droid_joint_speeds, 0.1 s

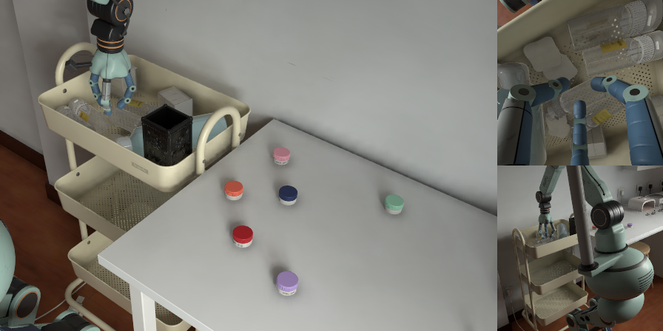R joints -2 27 107 4 39 -32, 435 29 51, -7 5 -100, 86 50 -3, 32, tips 0 -24 147, 21 12 146, -21 12 147. Torso joints 195. Base. Camera -433 -831 821, 69 37 -62, 52 -85 6

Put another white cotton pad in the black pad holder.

[-0.08, -0.03, 0.22, -0.55, -0.02, -0.22, 0.77, 0.000, 0.000, 0.000, 0.000, 0.000, 0.000, 0.000, 0.000, 0.000, 0.000, 0.000, 0.000, 0.00]
